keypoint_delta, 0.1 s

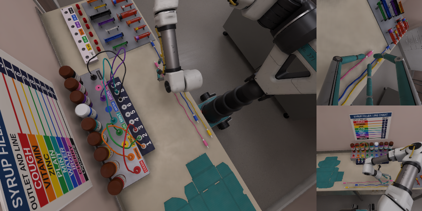R 64 736 424, -34 72 61, 58 -35 73, 32, tips 0 -23 200, 20 11 199, -19 11 200. Base. Camera 784, 6 96 26, 100 -7 0

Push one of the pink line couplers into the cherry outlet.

R499500502503500502497503496t500500500i500500500m501499500 B500500500
